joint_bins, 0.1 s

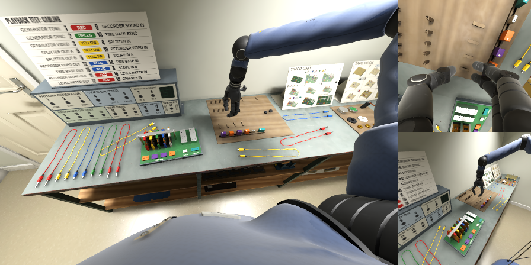R joints 111 43 -123 110 -68 9 -40, 726 -274 135, 0 1 -100, -97 -24 0, 34, tips 0 -30 177, 15 26 178, -15 26 178. Torso joints 703. Base. Head -7 52. Camera 132 -16 712, 61 -7 -79, -12 -99 0

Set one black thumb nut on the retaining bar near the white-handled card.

129 133 125 122 128 129 114 52 128 130 128 128 128 128 128 128 128 128 128 128 128 128 128
